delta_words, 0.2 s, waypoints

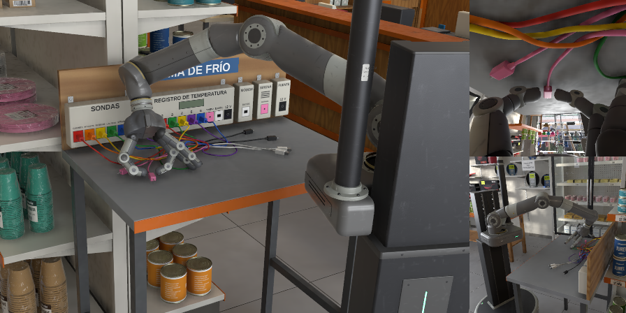R -196 676 1583, 19 87 -46, 94 -3 33, 22, tips 0 -24 158, 30 125 157, 0 22 160, -30 124 157. Camera 687, 2 36 93, 100 -4 0

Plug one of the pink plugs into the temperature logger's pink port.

R down 5 away 1 tipaway 0 open 1t500500500i500500501m500500500r500500500
